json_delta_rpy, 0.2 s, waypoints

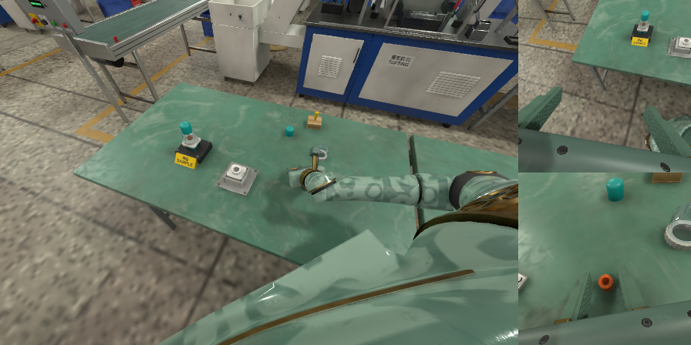R 451 -333 29, 77 -17 -61, -21 -98 1, 34. L 340 354 428, 65 -21 -73, -59 -74 -32, 110. Base. Head -26 54. Camera 126 -32 583, 53 -25 -81, -43 -90 0

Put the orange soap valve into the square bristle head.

{"right": {"position": {"x": 0.2, "y": 0.0, "z": -0.8}, "grip": 0.23}, "left": {"position": {"x": 0.3, "y": 0.1, "z": -0.1}}}
